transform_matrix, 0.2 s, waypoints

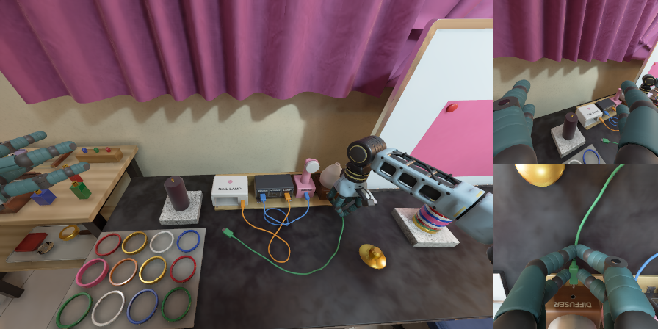R 517 -286 46, -8 0 -100, -12 99 1, 0, tips 18 -3 130, 19 5 132, -19 8 130, -19 -14 131. L 385 340 360, 88 -48 -7, -46 -87 16, 112, tips 19 66 131, 19 -66 131, -19 -66 131, -19 66 131. Base. Camera 137 3 557, 75 3 -66, 4 -100 0
right matrix: -0.990 -0.116 -0.083 0.517 -0.116 0.993 -0.003 -0.286 0.083 0.006 -0.997 0.046; gripper: 0.000; thumb: 0.018 -0.003 0.130; index: 0.019 0.005 0.132; middle: -0.019 0.008 0.130; ring: -0.019 -0.014 0.131
left matrix: 0.140 -0.461 0.876 0.385 0.110 -0.872 -0.477 0.340 0.984 0.163 -0.071 0.360; gripper: 0.112; thumb: 0.019 0.066 0.131; index: 0.019 -0.066 0.131; middle: -0.019 -0.066 0.131; ring: -0.019 0.066 0.131
base: 0.000 0.000 0.000

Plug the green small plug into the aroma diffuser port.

right matrix: -0.990 -0.117 -0.080 0.533 -0.117 0.993 -0.001 -0.286 0.079 0.008 -0.997 0.046; thumb: 0.018 0.030 0.104; index: 0.019 -0.042 0.084; middle: -0.019 -0.036 0.089; ring: -0.019 0.032 0.091
left matrix: 0.139 -0.462 0.876 0.385 0.110 -0.872 -0.477 0.340 0.984 0.163 -0.070 0.359
